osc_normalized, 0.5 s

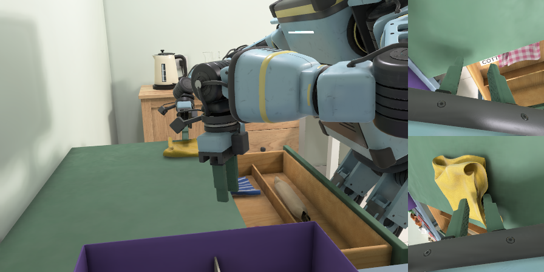R 465 -224 807, 6 69 -72, -6 -72 -70, 23. L 418 316 864, -7 5 -100, -57 -82 0, 38. Base. Camera 526 922 1153, -10 -95 -28, -99 12 -4

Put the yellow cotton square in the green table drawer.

[-0.007, -0.087, 0.041, -0.112, 0.014, 0.001, 0.44, 0.000, 0.000, 0.000, 0.000, 0.000, 0.000, 0.31, 0.000, 0.000, 0.000]
